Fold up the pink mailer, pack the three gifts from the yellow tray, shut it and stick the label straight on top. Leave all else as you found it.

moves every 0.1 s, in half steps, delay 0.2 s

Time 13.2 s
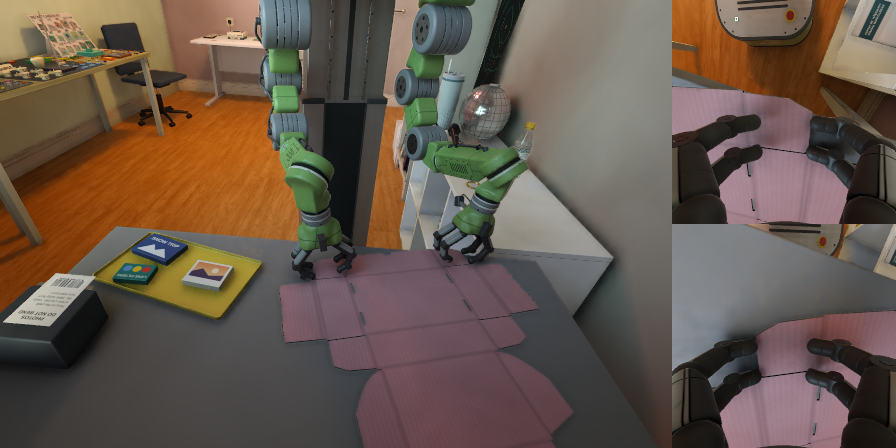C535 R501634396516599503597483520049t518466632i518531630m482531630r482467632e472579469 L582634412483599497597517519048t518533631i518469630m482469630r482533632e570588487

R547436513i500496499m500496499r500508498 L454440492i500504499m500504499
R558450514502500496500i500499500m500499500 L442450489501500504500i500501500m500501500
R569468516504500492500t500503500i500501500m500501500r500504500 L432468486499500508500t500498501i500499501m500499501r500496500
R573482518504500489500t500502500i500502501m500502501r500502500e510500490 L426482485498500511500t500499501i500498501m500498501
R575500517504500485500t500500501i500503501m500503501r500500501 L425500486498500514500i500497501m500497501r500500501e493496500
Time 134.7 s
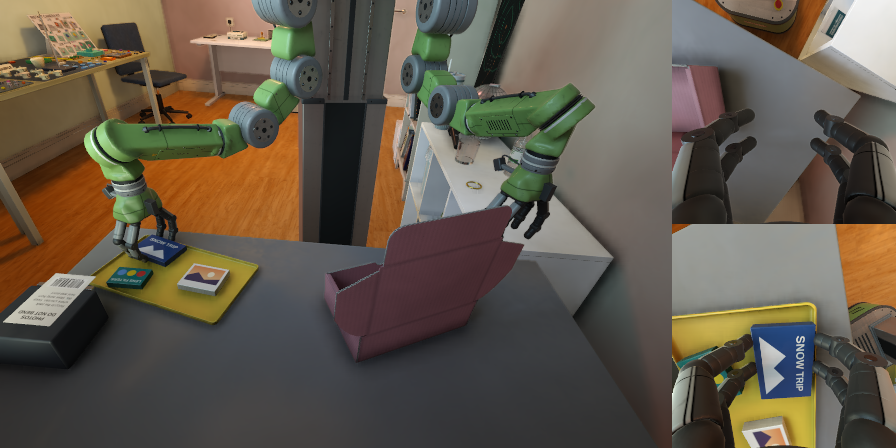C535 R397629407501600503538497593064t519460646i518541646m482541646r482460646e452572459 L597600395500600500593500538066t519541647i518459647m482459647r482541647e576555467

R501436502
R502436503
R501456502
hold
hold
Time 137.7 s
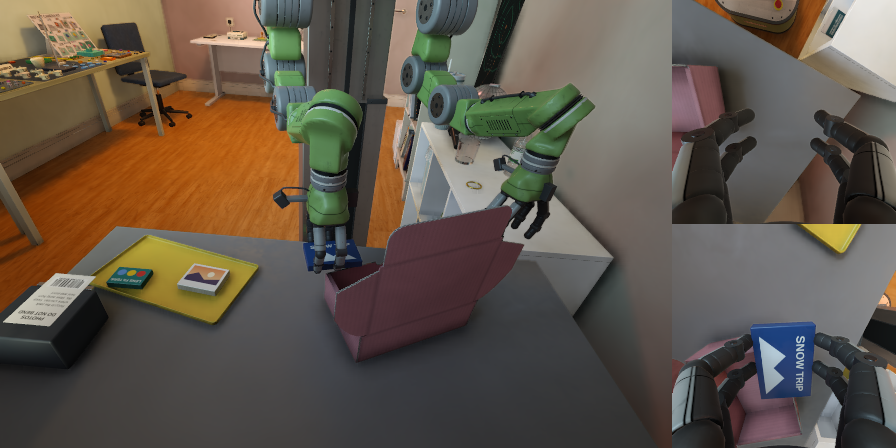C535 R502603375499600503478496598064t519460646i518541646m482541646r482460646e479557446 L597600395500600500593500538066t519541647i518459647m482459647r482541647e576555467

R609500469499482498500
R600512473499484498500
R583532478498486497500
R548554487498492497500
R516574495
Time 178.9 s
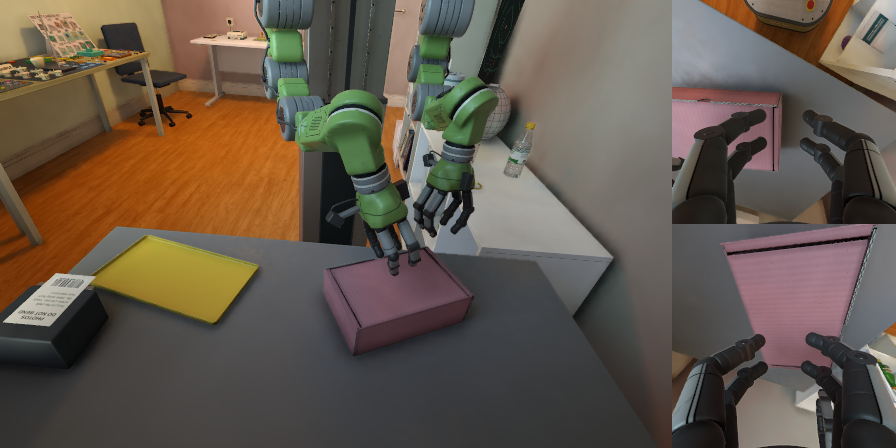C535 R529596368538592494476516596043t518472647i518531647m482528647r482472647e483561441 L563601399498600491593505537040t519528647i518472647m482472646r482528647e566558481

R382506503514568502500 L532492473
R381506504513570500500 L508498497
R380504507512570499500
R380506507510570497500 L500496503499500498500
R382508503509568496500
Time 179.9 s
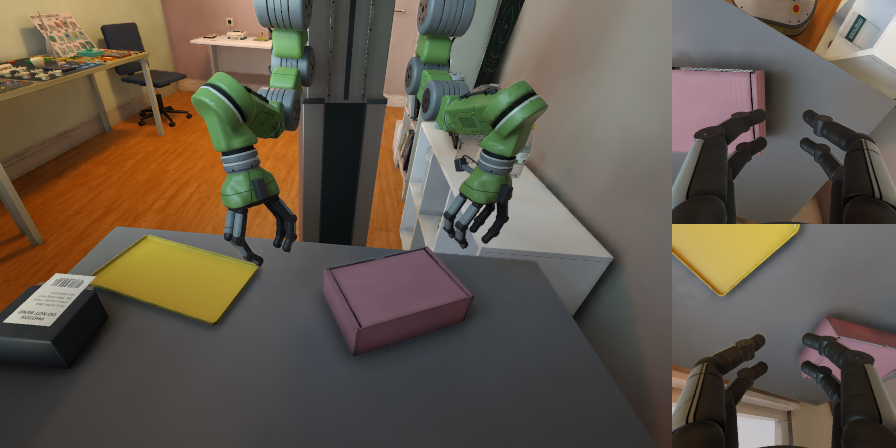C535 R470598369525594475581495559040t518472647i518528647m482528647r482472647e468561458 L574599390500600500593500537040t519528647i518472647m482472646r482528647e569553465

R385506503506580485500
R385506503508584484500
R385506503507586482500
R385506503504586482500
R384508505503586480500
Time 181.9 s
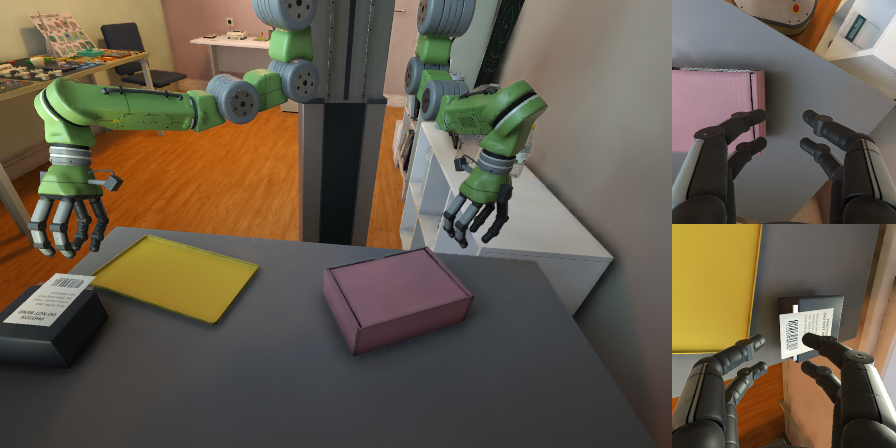C535 R384604372498588453494453412040t518472647i518528647m482528647r482472647e442555452 L574599390500600500593500537040t519528647i518472647m482472646r482528647e569553466

L502500503
R506496501 L504502502
hold
hold
hold
R500518483t500504500i500497500m500497500r500504500
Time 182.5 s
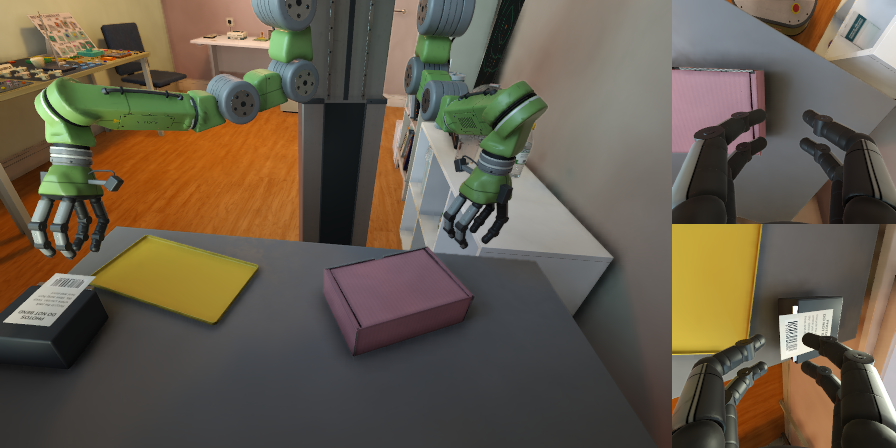C535 R384604372498588453494453412040t518472647i518528647m482528647r482472647e443555452 L574600390500600500593500537040t519528647i518472647m482472646r482528647e569553465

R498536464500500503500t500505500i500495500m500495500r500505500
R499546466e490502477
R500542477t500506498i500491498m500492498r500508498
R500530483t500501500i500498500m500499500r500501500
R500516480
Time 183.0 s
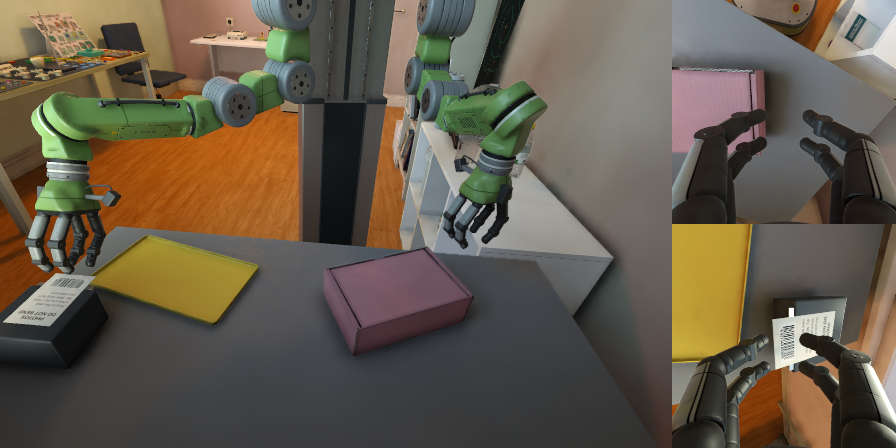C535 R383610366497588453495453412032t518476647i518525647m482524646r482476647e441556449 L574600390500600500593500537040t519528647i518472647m482472646r482528647e569553465

R501500484m500502501 L502498503
R502496496r500499500
Ri500501500
hold
hold
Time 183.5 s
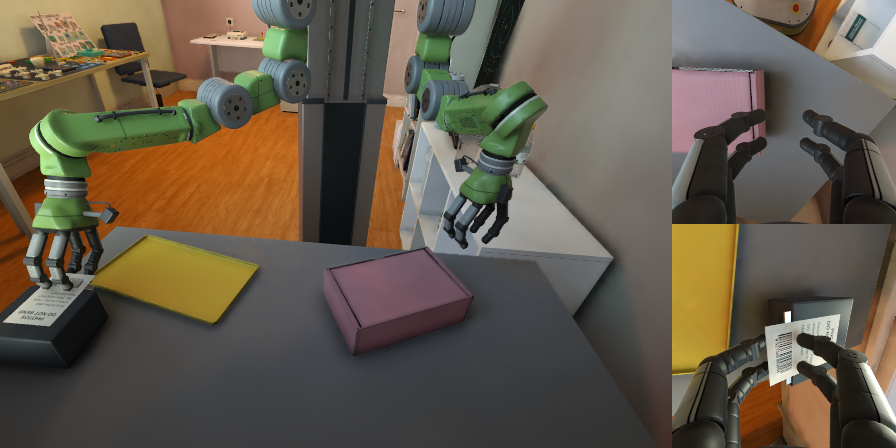C535 R383615362497588453495453412029t518477647i518522647m482523646r482477647e440556446 L574600390500600500593500537040t519528647i518472647m482472646r482528647e569553466

R501496502
hold
hold
Rt500506500i500495500m500495500r500505500
hold
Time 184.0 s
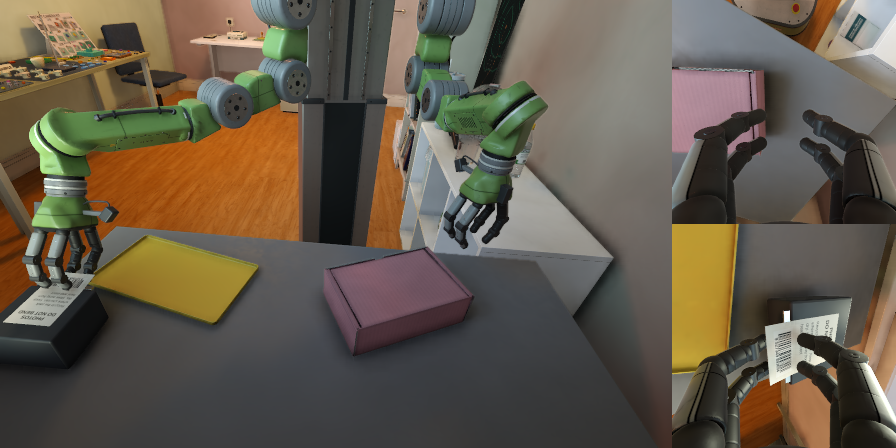C535 R383614362497588453495453412029t518477647i518523647m482523646r482477647e440556446 L574600390500600500593500537040t519528647i518472647m482472646r482528647e569553466

Rt500506500i500495500m500495500r500505500
Rt500506500i500495500m500495500r500505500
Rt500505500i500495500m500495500r500505500
Rt500506500i500495500m500495500r500505500
Rt500506500i500494500m500495500r500505500
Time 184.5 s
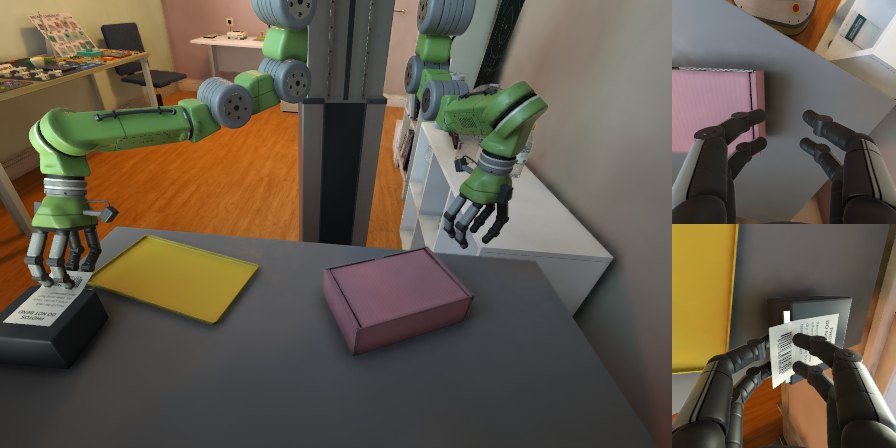C535 R383614362497588453495453412015t518486647i518517647m482517647r482483647e440556446 L574600390500600500593500537040t519528647i518472647m482472646r482528647e569553466

Rt500506500i500494500m500495500r500505500
Rt500506500i500497500m500495500r500505500
Rt500500499i500500499m500500499r500505500
Rm500501499r500505500
Rt500502499i500497499m500497499r500501500
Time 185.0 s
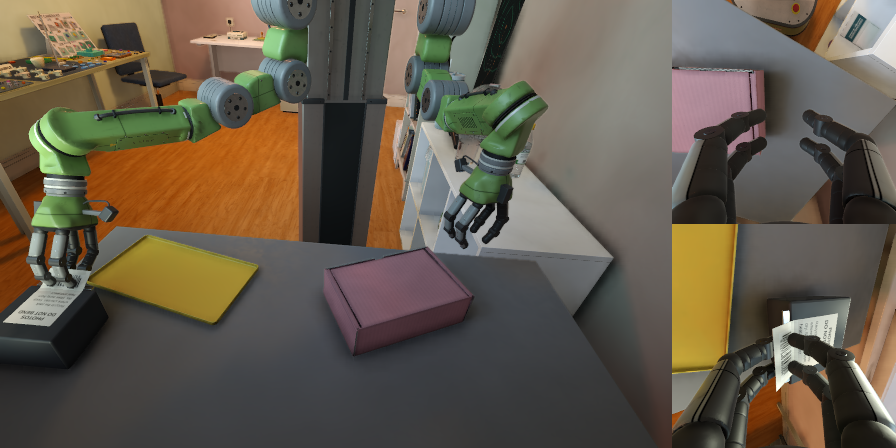C535 R383614362497588453495453412003t518493647i518512648m482512647r482490647e440556446 L574600390500600500593500537040t519528647i518472647m482472646r482528647e569553466

Rt500507498i500491497m500492497r500505497
Rt500510497i500486495m500486496r500509495
Rt500507498i500488496m500489496r500507497
Rt500505498i500487495m500488496r500507497
R502490503t500506498i500487495m500487495r500508496
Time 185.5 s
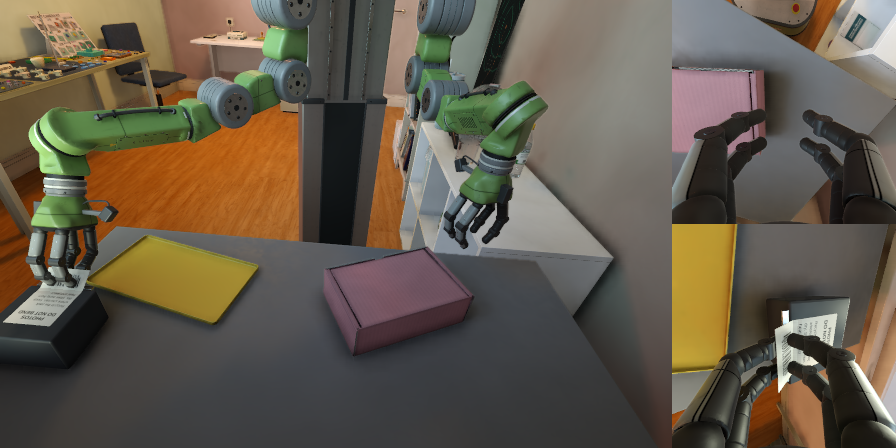C535 R383614362497588453495452412000t518496646i518511647m482511646r482495645e440556446 L574600390500600500593500537040t519528647i518472647m482472646r482528647e569553466

R502468503t500507497i500486494m500486494r500510495
R501446502t500507496
R501430502
R503422498
R505412494
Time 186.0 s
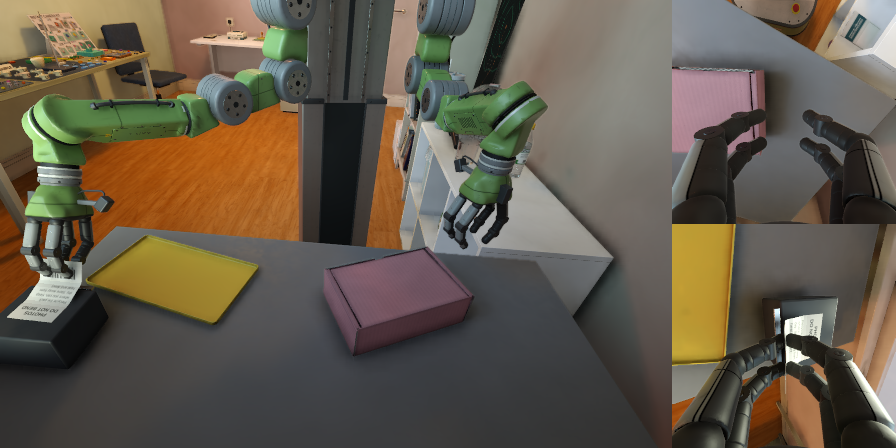C535 R383607362497588453495453412000t518497646i518509646m482508646r482496645e440554446 L574600390500600500593500537040t519528647i518472647m482472646r482528647e569553466

R526422488499498498500
R563444481496494498500
R596472475493492498500
R610488473493490498500
R614498472493490498500
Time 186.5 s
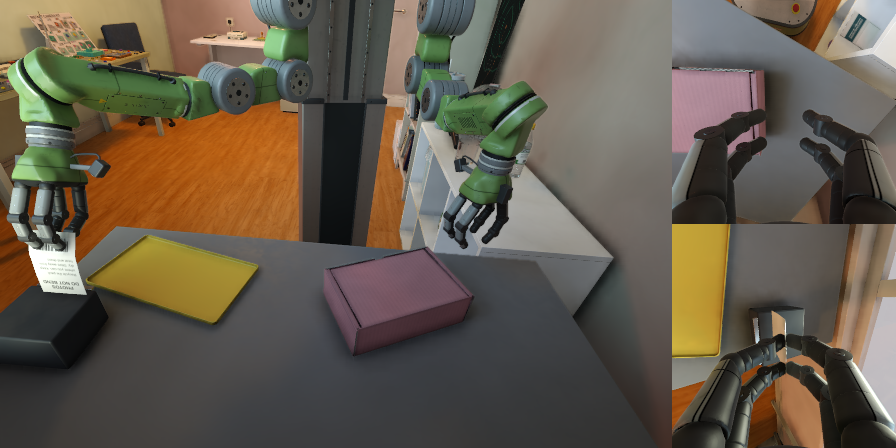C535 R391590358499587451497451413000t518497646i518508646m482508646r482496645e442548446 L574600390500600500593500537040t519528647i518472647m482472646r482528647e569553466

R614500472493490498500
R613500471492490496500
R611500472492488496500
R614502472490490497500
R614500472490490497500
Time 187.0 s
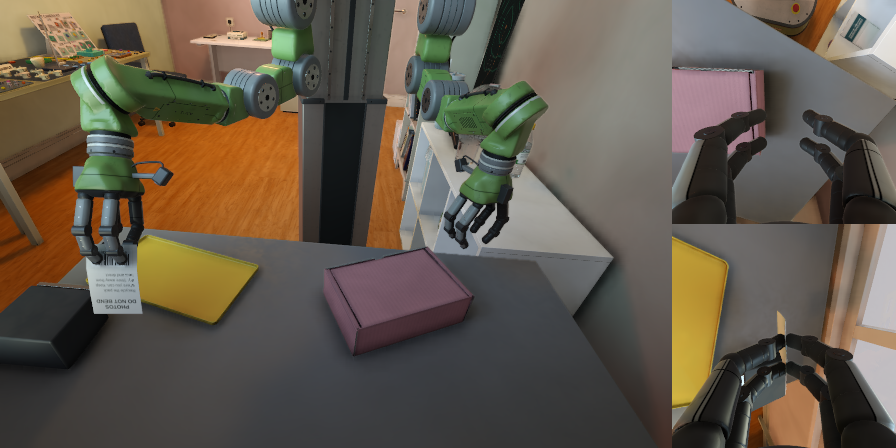C535 R420589350504584446503446416000t518497646i518508646m482508646r482496645e454551449 L574600390500600500593500537040t519528647i518472647m482472646r482528647e569553466

R614500475490490497500
R614500475490490497500
R614502479492490496500
R615502487493490498500
R615500497492490499500
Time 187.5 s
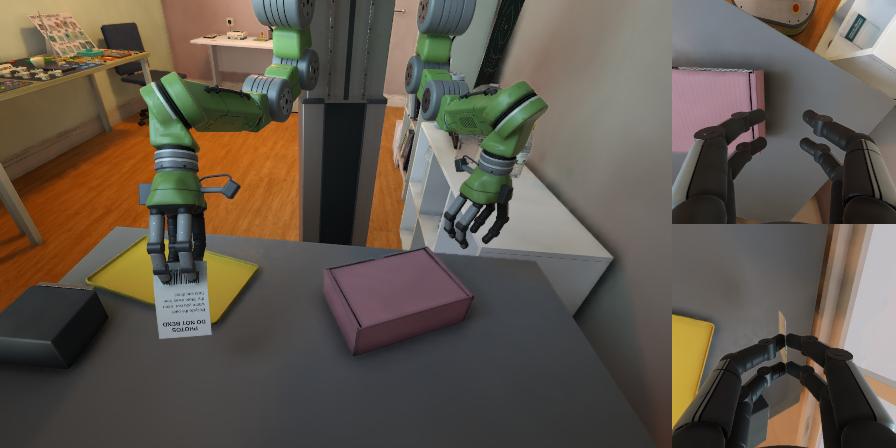C535 R449590342510580440509440421000t518497646i518508646m482508646r482496645e463554452 L574600390500600500593500537040t519528647i518472647m482472646r482528647e569553466

R615500504490490497500
R617500513490490497500
R614500522490490497500
R611500532492490499500
R610502540492490499500
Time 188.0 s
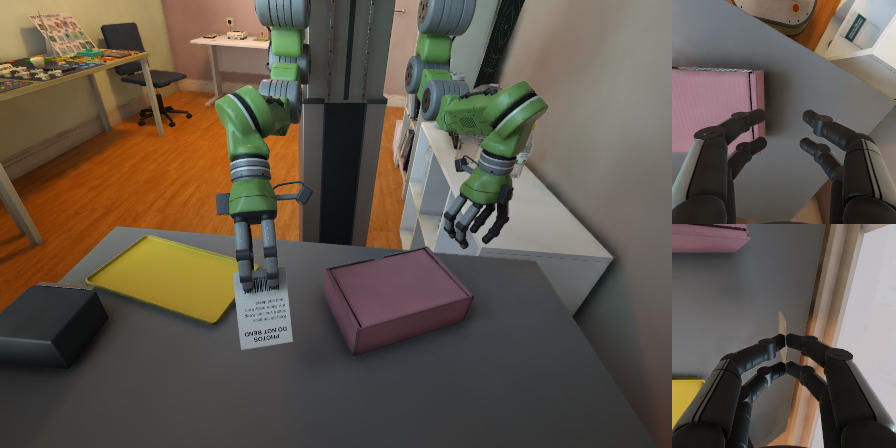C535 R479590342516575436514434426000t518497646i518508646m482508646r482496645e469557457 L574600390500600500593500537040t519528647i518472647m482472646r482528647e569553466

R606502548492490499500
R602502556490492497500
R601500562490492497500
R599500566493492498500
R597500567493492498500
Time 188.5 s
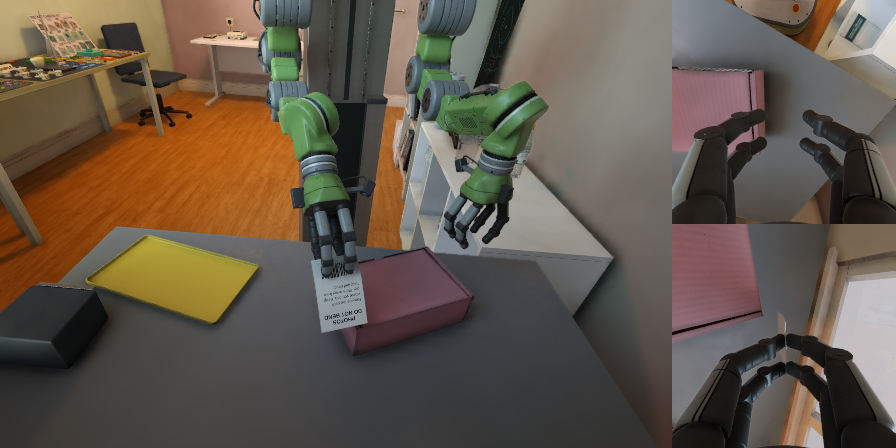C535 R506591352521570432519428433000t518497646i518508646m482508646r482496645e473559468 L574600390500600500593500537040t519528647i518472647m482472646r482528647e569553466

R596502565493492498500
R590510560492492499500
R577522553494494499500
R552526539497496500500
R524516519
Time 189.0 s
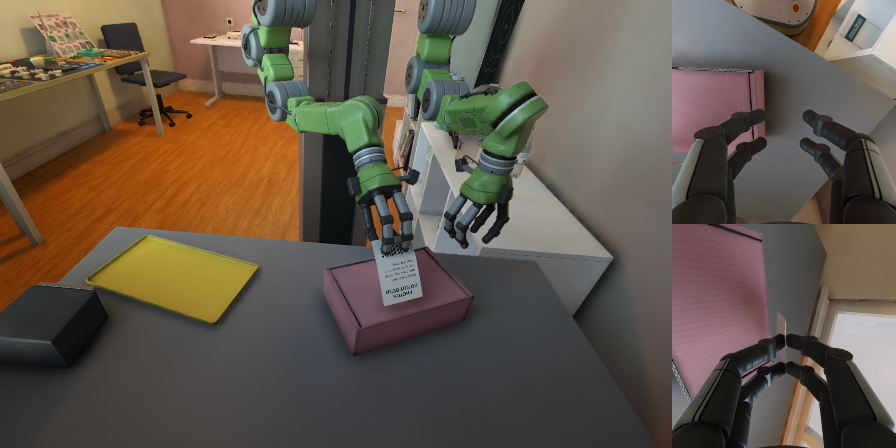C535 R531592368526565428523424439000t518497646i518508646m482508646r482496645e471561475 L574600390500600500593500537040t519528647i518472647m482472646r482528647e569553465

R506504505499498498500
hold
hold
hold
R498498501
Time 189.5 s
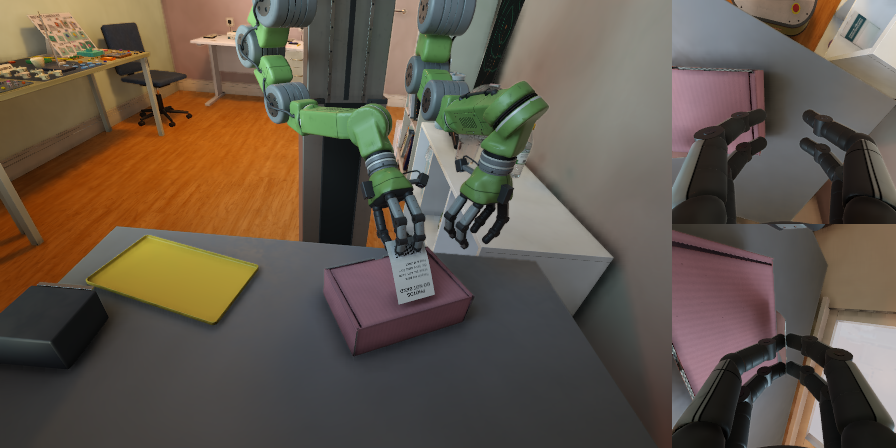C535 R536595371528564428523423440000t518497646i518508646m482508646r482496645e471562476 L574600390500600500593500537040t519528647i518472647m482472646r482528647e569553465

hold
hold
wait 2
R497500502
hold
hold
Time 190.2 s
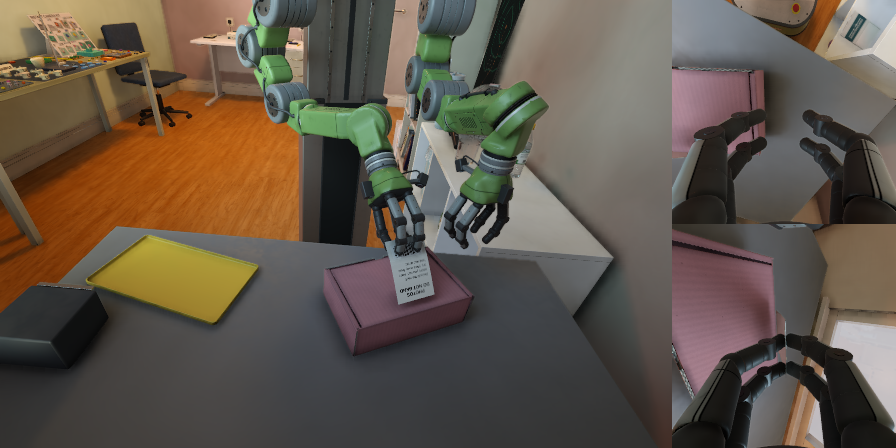C535 R536595371528564428523423440000t518497646i518508646m482508646r482496645e471562476 L574600390500600500593500537040t519528647i518472647m482472646r482528647e569553466

hold
R496520508497500500500
R492542516493500498500 L495500496
R489554526486500495500 L469506476
R489548528481500492500 L440514450
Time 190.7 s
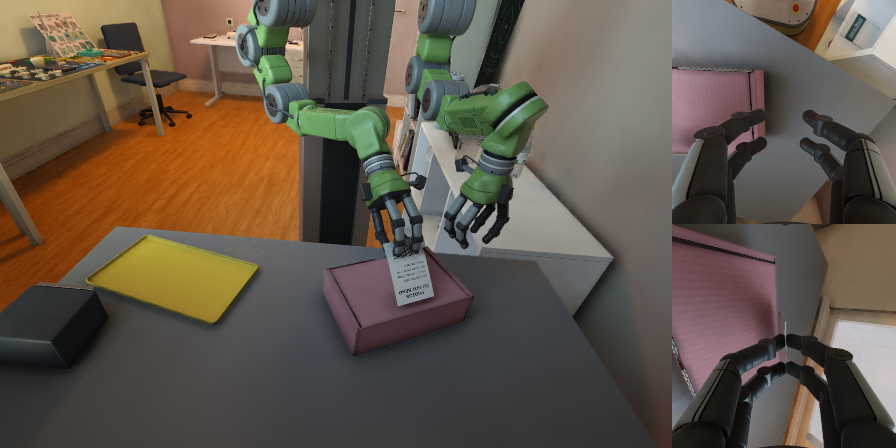C535 R535598372528563428523423441000t518497646i518508646m482508646r482496645e470563477 L574600390500600500593500537040t519528647i518472647m482472646r482528647e569553466

R487546530477500490500 L424518435
R489538526477500490500 L420518430500502500500
R493524518484500495500 L420518430
R499508508 L425518433
L437526445
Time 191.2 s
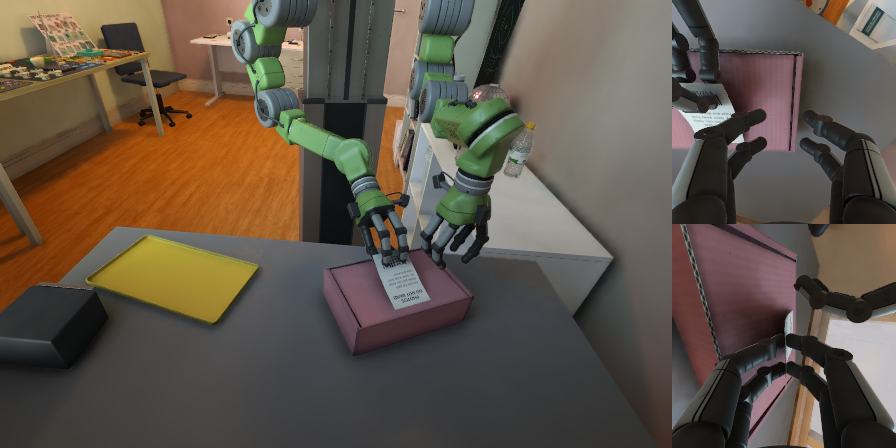C535 R533609378531548418517412455000t518497646i518508646m482508646r482496645e462569485 L558604376500600501593500536040t519528647i518472647m482472646r482528647e565551454

L451532457
L470538477
L488538491
R500498503 L498526501
hold
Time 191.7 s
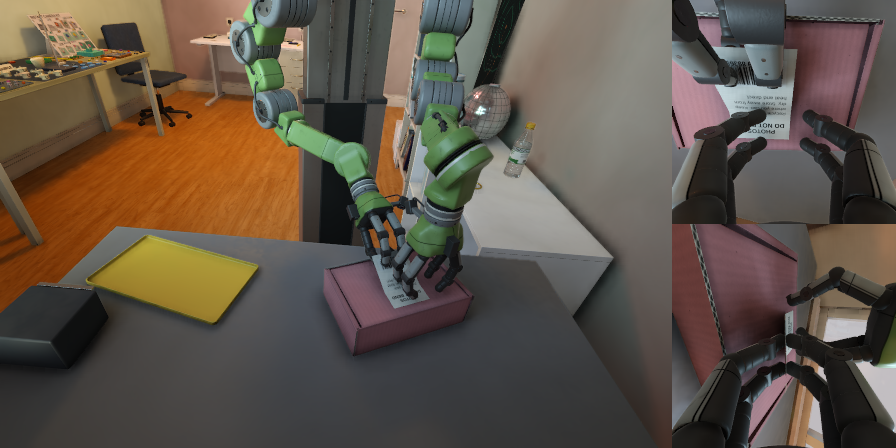C535 R533609378531547417517412456000t518497645i518508646m482508646r482496645e461570486 L545612365500600501593500536040t519528647i518472647m482472646r482528647e558548441

Rt500508496i500490495m500489495 Li500498501
Li500498501r500501500
hold
Li500497501
Rt500506497i500492497m500492496r500506497
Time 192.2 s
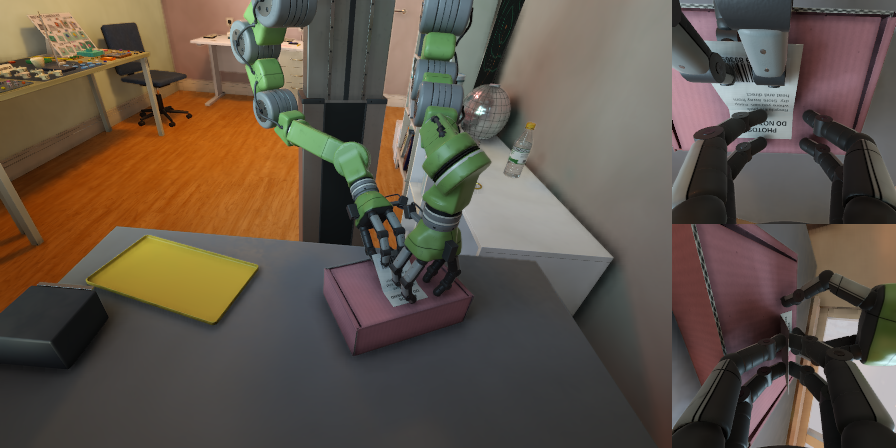C535 R533609378531547417517412456000t518497645i518508646m482508646r482496645e461569486 L545613364499600500593501536039t519528647i518473646m482472646r482527646e558549441

Rt500502499i500497499m500497499r500502499 Li500497502
Rt500499500i500501500m500501500r500499500 Li500496502r500502501
Rt500498500i500501500m500501500r500499500 Lm500500501
Rt500498500i500502500m500502500r500498500
Rt500498500i500503500m500502500r500497500
